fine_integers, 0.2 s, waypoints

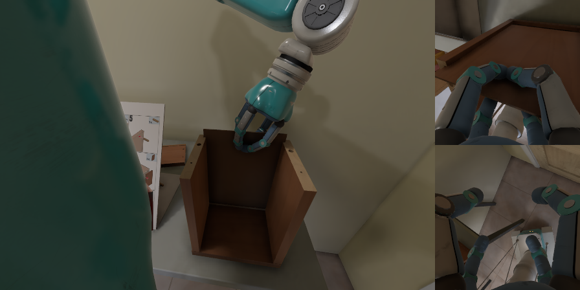R 468 -266 336, 52 24 -82, -74 -35 -57, 70, tips 0 -42 123, 42 0 124, 0 42 123, -42 0 123. L 311 270 212, -35 24 -91, 94 12 -33, 0, tips 0 7 121, 8 0 123, 0 -7 122, -7 0 122. Base. Head 57 32. Camera 125 75 376, 46 71 -53, 84 -54 0
46822,-26613,33646,-21887,13864,-4413,7043,0,-4184,12328,4198,0,12356,0,4200,12320,-4214,0,12314,31146,27042,21181,-18342,-19950,882,25,0,666,12078,775,0,12250,0,-699,12245,-715,0,12188,0,0,0,9974,5577

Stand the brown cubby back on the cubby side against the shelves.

46793,-26603,33661,-21884,13860,-4421,7037,0,-4160,12325,4235,0,12347,0,4166,12317,-4239,0,12306,31142,27049,21019,-18358,-19957,868,0,-100,-1834,9980,-2425,-1000,9250,-300,2502,9445,2287,-900,9687,13,0,1,9974,5589
